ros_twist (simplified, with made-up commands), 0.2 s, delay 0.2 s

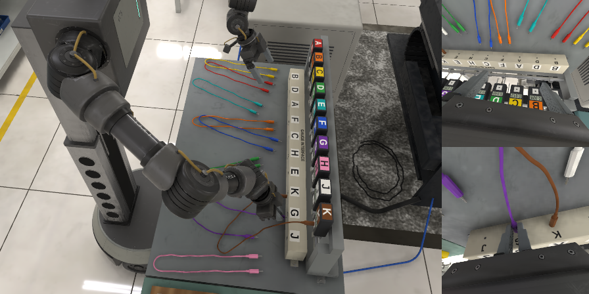R 607 -301 44, 49 -1 -87, 2 100 -1, 11. L 527 177 225, 53 -14 -84, 25 97 0, 110. Base. Camera 473 -879 1178, -6 59 -81, 99 11 1

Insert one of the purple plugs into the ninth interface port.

right_twist: {linear: {x: 0.006, y: 0.000, z: 0.001}, angular: {x: 0.00, y: 0.00, z: 0.00}}
right_gripper: {position: 0.000}
left_twist: {linear: {x: 0.000, y: 0.000, z: 0.000}, angular: {x: 0.00, y: 0.00, z: 0.00}}
left_gripper: {position: 0.110}
cmd_vel: {linear: {x: -0.002, y: 0.000}, angular: {z: 0.00}}
